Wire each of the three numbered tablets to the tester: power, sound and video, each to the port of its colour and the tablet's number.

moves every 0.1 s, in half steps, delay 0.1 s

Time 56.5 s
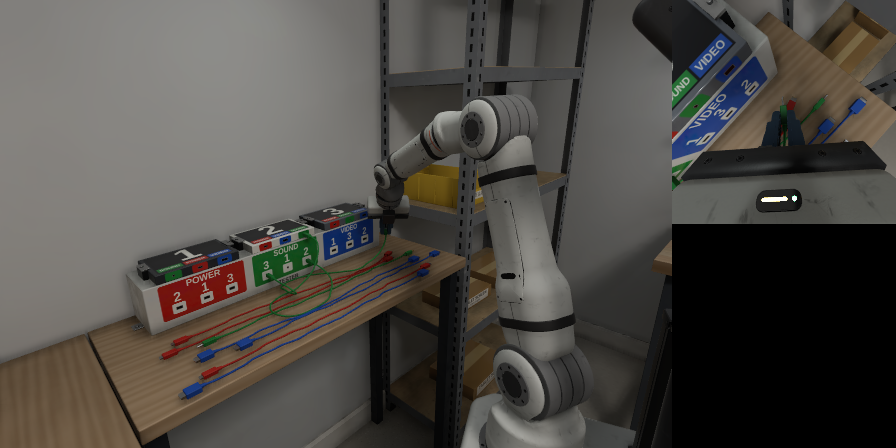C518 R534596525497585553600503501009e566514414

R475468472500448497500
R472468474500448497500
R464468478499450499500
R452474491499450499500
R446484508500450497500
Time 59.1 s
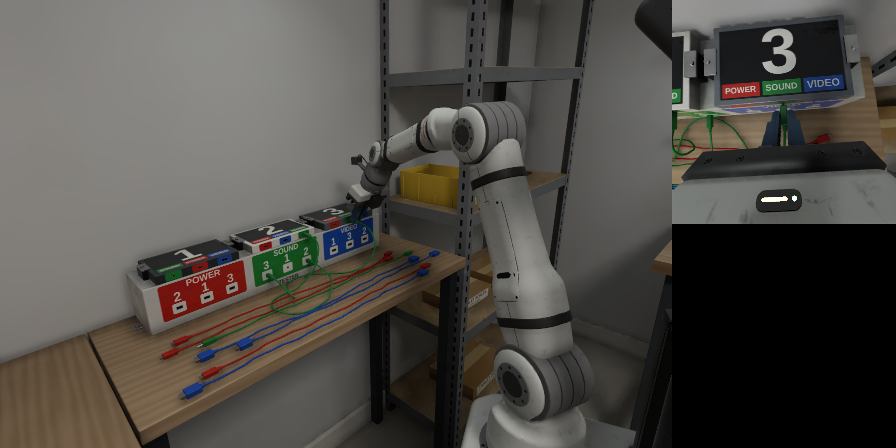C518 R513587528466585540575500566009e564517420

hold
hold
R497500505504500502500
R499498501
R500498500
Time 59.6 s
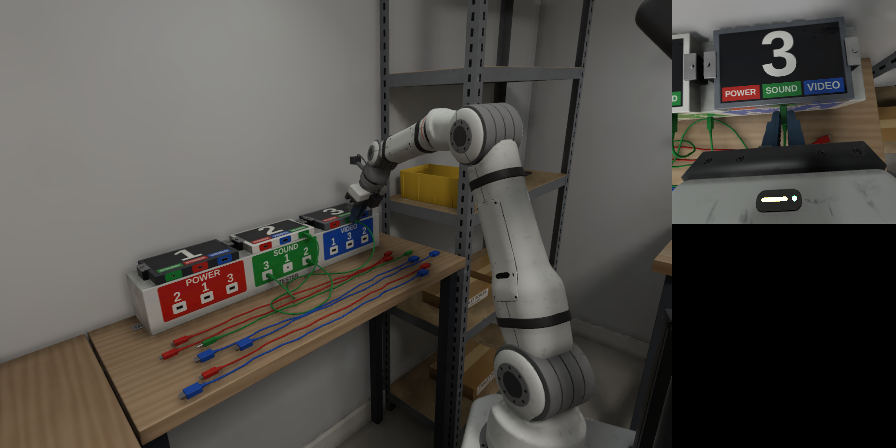C518 R512587529466585539575500566009e564517421

hold
hold
R500498500501500501512
hold
hold
hold
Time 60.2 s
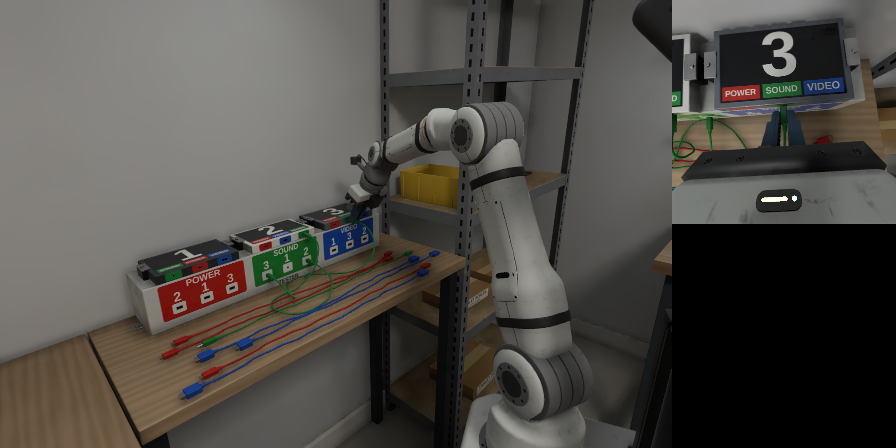C518 R512587529465585540575499566014e564517420

hold
hold
R509492489
R526480469500498500500
R528468441500490500500
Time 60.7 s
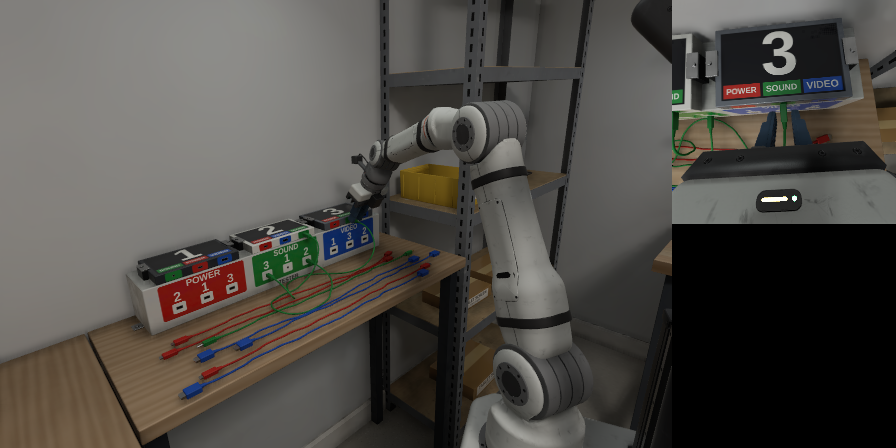C518 R513586527465584541575499566021e565517419

R511462413500482500500
R478470399499476499500
R442484404499472499500
R416496414499468499500
R406500418499464499500
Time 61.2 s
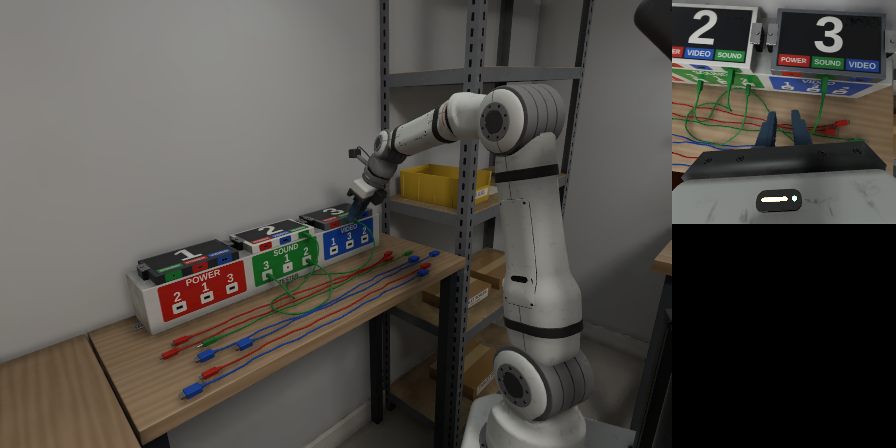C518 R508579504458585533561499580021e570511402

R406498421499464499500
R406500421499462499500
R404500419500460500500
R404500419499460501500
R406500421499458501500
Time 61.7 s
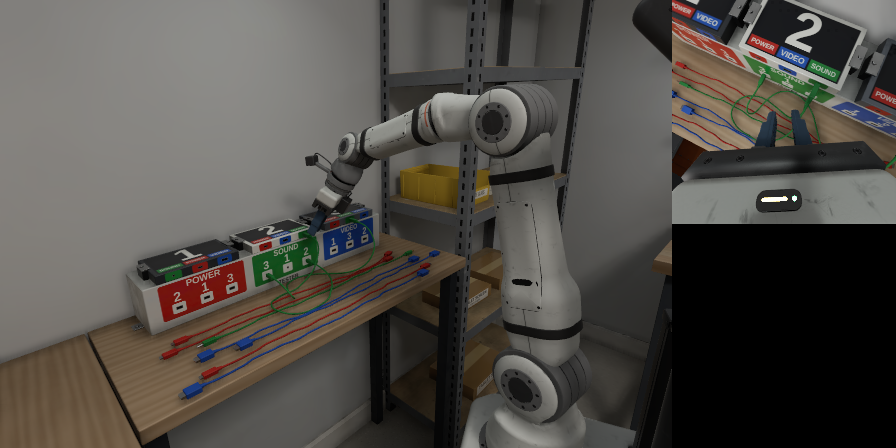C518 R482579482451585517529498596021e566510399

R404500422500458500500
R406500421499458499500
R406498421499458499500
R406500421499460501500
R407500419499460501500
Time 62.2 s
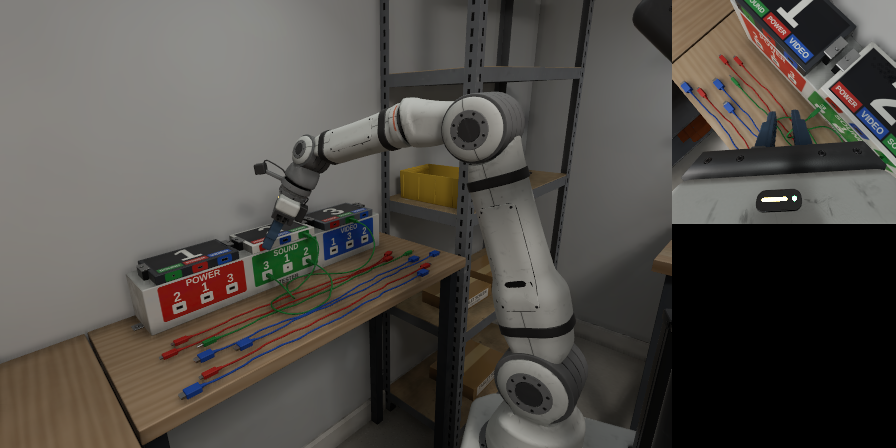C518 R456579460449586497491498600021e556513402

R408500421499460499500
R408500421499462499500
R408504421499464501500
R410508422499466501500
R418528428500468500500
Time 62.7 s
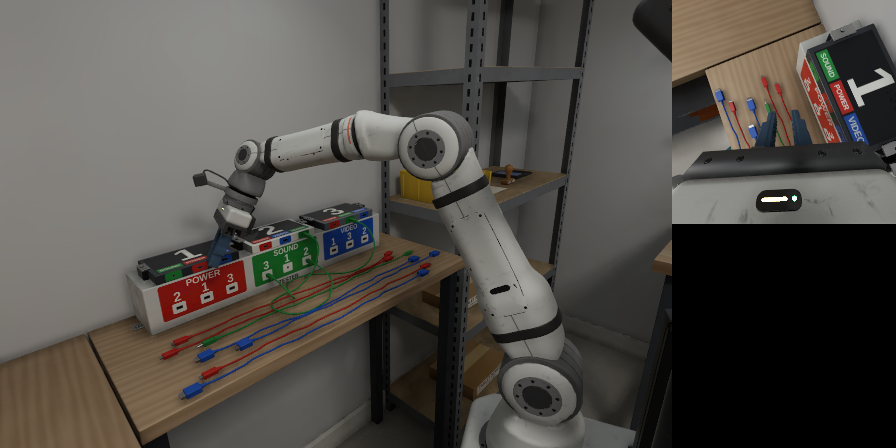C518 R431579438454586479456499590021e540519405

R431558441500470500500
R453586459499472501500
R476606479499476501500
R493602493500484500500
R501580499
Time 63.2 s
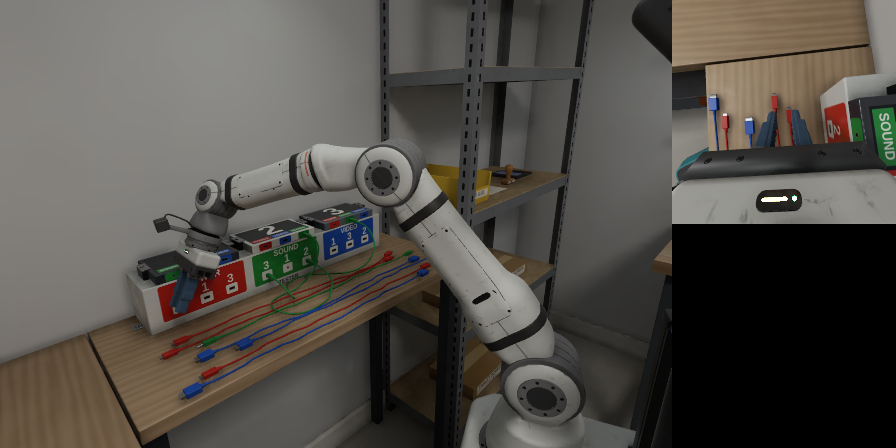C518 R418600427462587467435500576021e523529407

R503548500
R501520501
hold
hold
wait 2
R495510507
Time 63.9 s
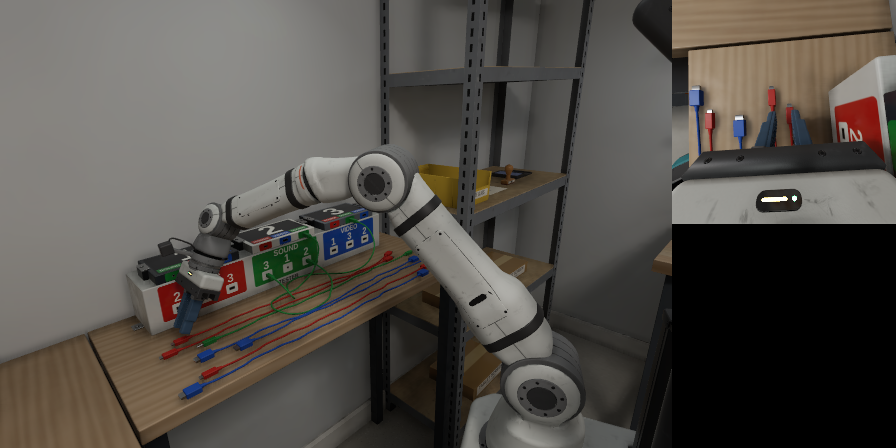C518 R418609427463587467434500575021e520532408

R489522512501502499500
R491528511
R497524503
R500520500
R500516500
